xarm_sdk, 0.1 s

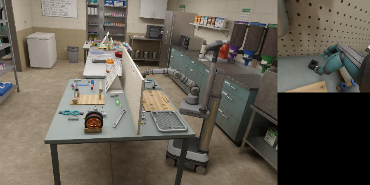R 700 192 65, 9 49 -87, 98 -18 0, 44, tips 13 11 105, 18 68 105, 4 68 106. Base. Camera 129 2124 831, 23 -89 -38, -96 -28 8
arm.set_servo_cartesian([699.6, 192.2, 65.2, 179.8, -29.8, 79.9])
arm.set_gripper_position(467)
arm.move_thumb(13.2, 10.8, 105.0)
arm.move_index(18.2, 67.6, 105.4)
arm.move_middle(3.6, 67.7, 105.8)
base.move(0.0, 0.0, 0.0)

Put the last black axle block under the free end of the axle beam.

arm.set_servo_cartesian([698.8, 192.0, 65.6, 179.7, -29.8, 79.9])
arm.set_gripper_position(464)
arm.move_index(18.2, 67.7, 105.5)
arm.move_middle(3.6, 67.8, 105.8)
